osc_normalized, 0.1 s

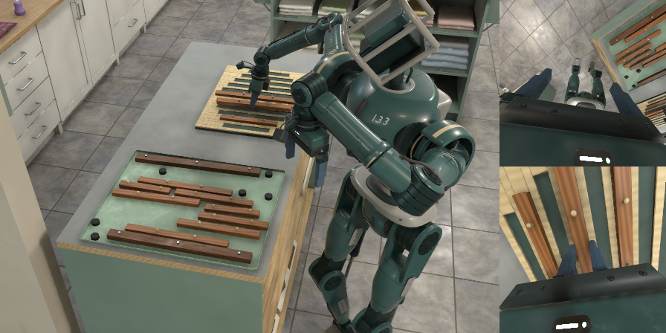R 59 -710 53, 13 -13 -98, -68 -73 1, 25. L 398 123 446, 0 0 -100, 0 -100 0, 110. Base. Camera 1014 972 1297, -38 -68 -63, -87 49 -1

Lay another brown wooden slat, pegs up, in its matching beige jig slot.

[-0.005, 0.002, -0.025, -0.039, 0.038, -0.005, 0.99, 0.000, 0.000, 0.000, 0.000, 0.000, 0.000, -1.00, 0.000, 0.000, 0.000]
